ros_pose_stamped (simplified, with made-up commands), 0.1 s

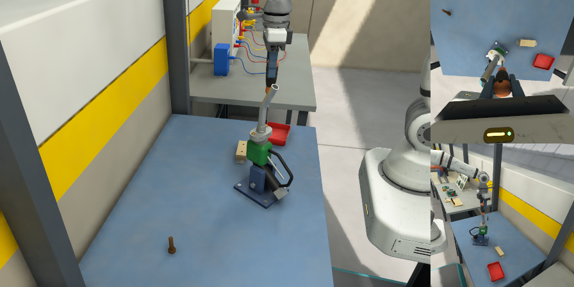R 466 -83 403, 0 0 -100, 23 -97 0, 32. Base. Camera 383 816 744, 22 -81 -55, -97 -26 0
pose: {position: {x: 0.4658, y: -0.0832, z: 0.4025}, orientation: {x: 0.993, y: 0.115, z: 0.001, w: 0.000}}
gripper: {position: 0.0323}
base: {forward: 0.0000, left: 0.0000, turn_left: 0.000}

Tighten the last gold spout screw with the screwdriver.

pose: {position: {x: 0.4649, y: -0.0827, z: 0.4028}, orientation: {x: 0.927, y: 0.375, z: 0.002, w: 0.002}}
gripper: {position: 0.0232}
base: {forward: 0.0002, left: 0.0000, turn_left: 0.000}
